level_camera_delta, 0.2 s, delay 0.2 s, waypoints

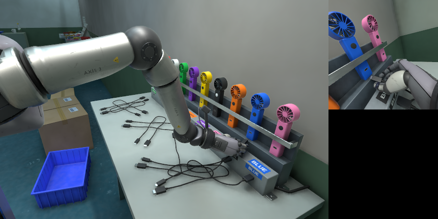R 258 382 547, 75 38 54, 59 0 -81, 7, tips 13 25 105, 13 54 106, 6 37 63, -8 34 55. Base. Camera 1269, 0 43 90, 100 -1 0

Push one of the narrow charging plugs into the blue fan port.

R500500500499500501493t500506500i501494500m500500500r500500500 B500500500
